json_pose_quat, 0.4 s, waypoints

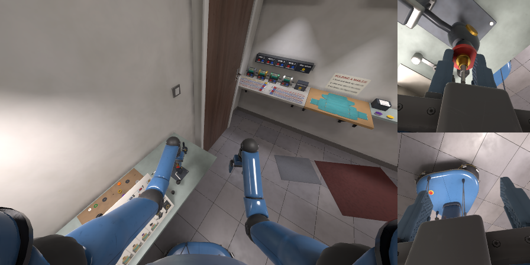R 508 -224 233, 0 0 -100, 0 -100 0, 94. L 592 155 143, 0 0 -100, -11 -99 0, 28. Base. Camera 111 2 962, 69 2 -72, 2 -100 0
{"right": {"position": [0.508, -0.224, 0.233], "rotation": [0.000, 1.000, 0.000, 0.000], "gripper": 0.094}, "left": {"position": [0.592, 0.155, 0.143], "rotation": [0.002, -0.998, 0.058, 0.000], "gripper": 0.028}, "base": [0.000, 0.000, 0.000]}

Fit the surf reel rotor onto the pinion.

{"left": {"position": [0.592, 0.155, 0.179], "rotation": [0.001, -0.990, 0.142, -0.001], "gripper": 0.068}}
